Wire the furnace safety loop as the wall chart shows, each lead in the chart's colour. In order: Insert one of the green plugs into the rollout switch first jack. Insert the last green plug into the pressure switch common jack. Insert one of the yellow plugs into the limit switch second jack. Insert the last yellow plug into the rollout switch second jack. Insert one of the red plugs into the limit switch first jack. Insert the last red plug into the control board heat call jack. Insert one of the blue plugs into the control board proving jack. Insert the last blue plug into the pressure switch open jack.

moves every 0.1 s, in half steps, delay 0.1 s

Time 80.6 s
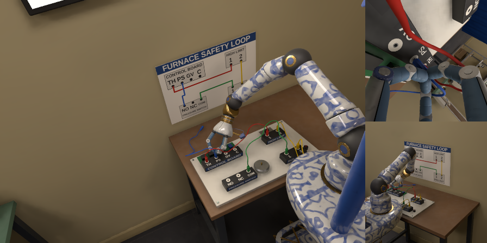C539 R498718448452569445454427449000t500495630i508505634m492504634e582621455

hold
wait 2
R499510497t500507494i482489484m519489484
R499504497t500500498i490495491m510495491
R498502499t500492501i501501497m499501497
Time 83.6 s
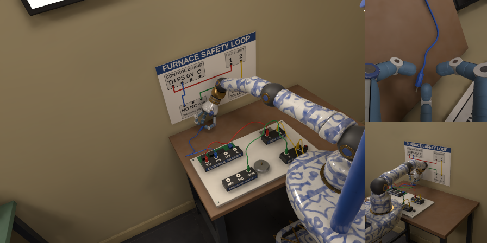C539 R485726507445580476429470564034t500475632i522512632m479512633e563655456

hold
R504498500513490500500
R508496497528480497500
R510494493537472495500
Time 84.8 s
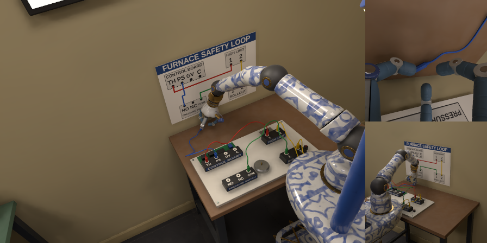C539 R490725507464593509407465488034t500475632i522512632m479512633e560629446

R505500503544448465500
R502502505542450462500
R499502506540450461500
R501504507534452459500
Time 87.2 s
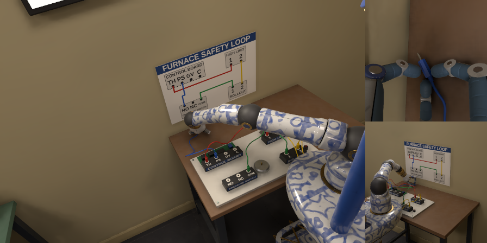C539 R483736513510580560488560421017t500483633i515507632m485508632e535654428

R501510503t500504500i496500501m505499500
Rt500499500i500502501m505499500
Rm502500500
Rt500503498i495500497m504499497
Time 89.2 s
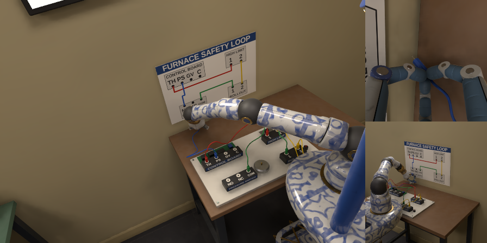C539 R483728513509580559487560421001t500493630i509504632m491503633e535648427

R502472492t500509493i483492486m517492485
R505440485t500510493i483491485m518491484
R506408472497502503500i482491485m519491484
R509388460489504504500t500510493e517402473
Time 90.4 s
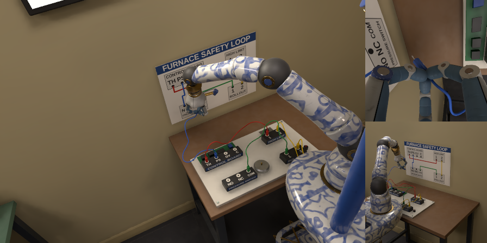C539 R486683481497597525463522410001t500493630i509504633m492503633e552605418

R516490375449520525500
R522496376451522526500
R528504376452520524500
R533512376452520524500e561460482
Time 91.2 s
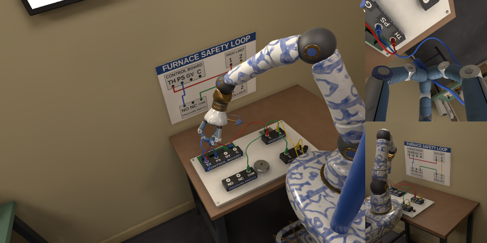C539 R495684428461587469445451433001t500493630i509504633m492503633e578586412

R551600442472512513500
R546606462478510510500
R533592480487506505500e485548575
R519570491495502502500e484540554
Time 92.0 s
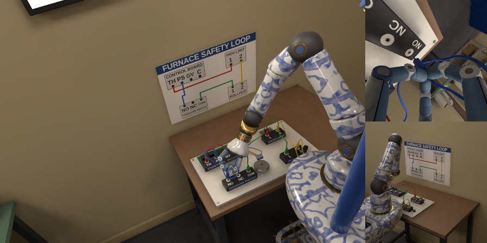C539 R508713413448572455446431452001t500493630i509504633m492503633e578596431

hold
R498504499499500497500
R496510498501500494500
R496514500
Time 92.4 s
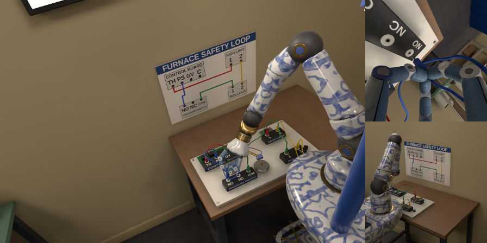C539 R507713413449573455445431452001t500493630i509504633m492503633e578596431

R497512501
R500512500
R500510500
R500506500
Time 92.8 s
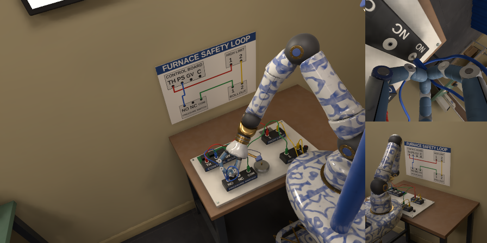C539 R507716413450574455444433451001t500494630i509504633m492503633e576598432

hold
hold
R500508500
R500512500
R500514500
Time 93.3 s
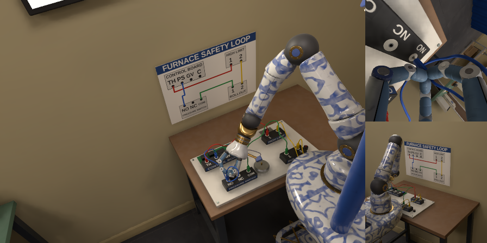C539 R507717413450574455444433451001t500494630i509504633m492503633e575598433

R500516500
R500520500
R500518500
R500514500
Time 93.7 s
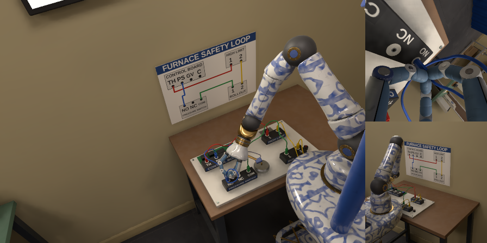C539 R507719413449574455445432451001t500495629i509505633m492505633e575600435

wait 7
R498512499
hold
hold
hold
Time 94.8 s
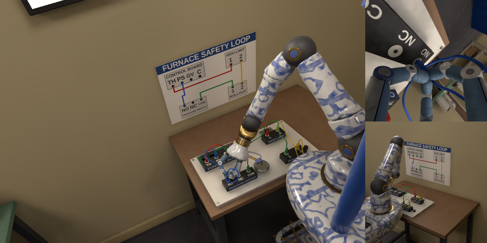C539 R507719413449573455445432451001t500496629i509506633m492506633e575601435

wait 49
Rt500508495
hold
hold
hold
hold
hold
hold
hold
hold
hold
hold
hold
hold
hold
hold
hold
hold
hold
hold
hold
hold
hold
R498508499m519488484
R498504499t500504497i486491488m514491488
R498502499t500496501i496497495m504497495
R498502499t500489503i504502499m496502499
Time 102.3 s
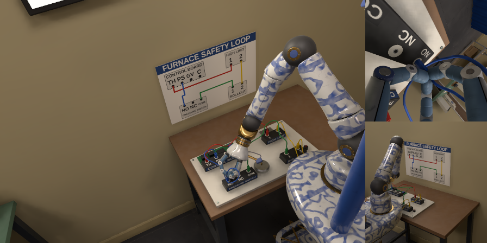C539 R507719413449574455445432451000t500496629i509506633m492505633e575600435

R500498500i505503500m494503500
R503490503t500491503i506504501m494504501
R509466509t500496502i503502501
R517438515t500497501i502501501
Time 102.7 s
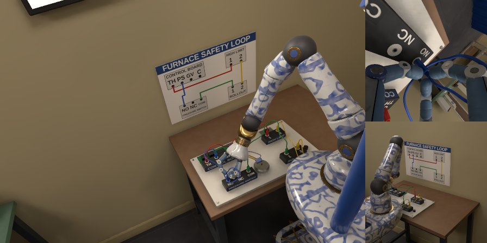C539 R507719414450574455444433451014t500485632i513508632m487507632e575600434

R522410519t500493500i506503500m494504500
R522392519t500492500i509505500m493504500
R519384515
R517384512i503502500
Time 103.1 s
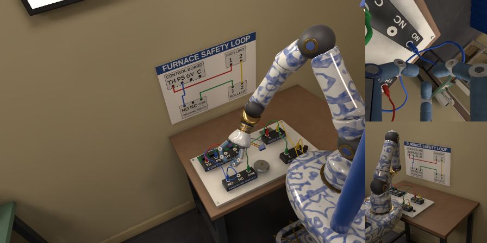C539 R511701417449574456444433451027t500478633i519510632m481511632e583588421

R513396510
R507416508
R503452503
R501482503
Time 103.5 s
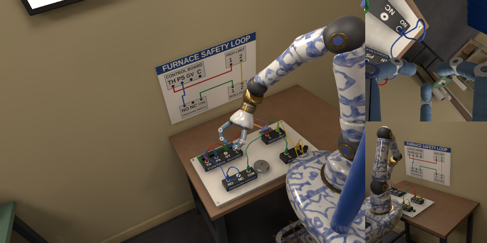C539 R514680420450574456444433451034t500475633i522513633m479512633e592580407

hold
hold
hold
hold
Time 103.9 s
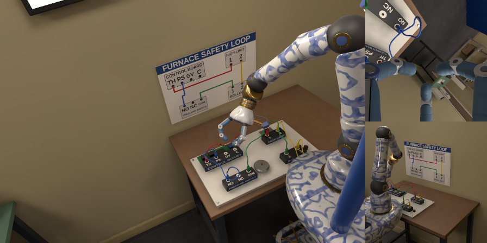C539 R514677420450574455444433451034t500475633i522512633m479512633e593579406

hold
hold
hold
hold
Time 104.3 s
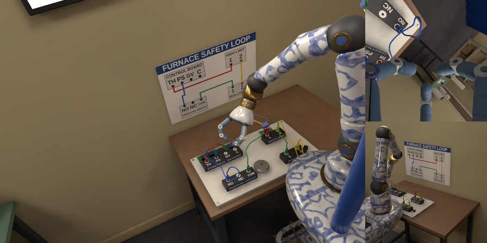C539 R514677420450574455444433451034t500475633i522512633m479512633e593579406

hold
hold
hold
hold
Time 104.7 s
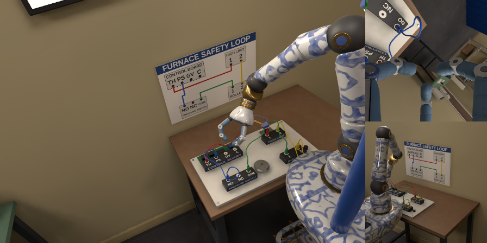C539 R514677420450574455444433451034t500475633i522512633m479512633e593579406

done
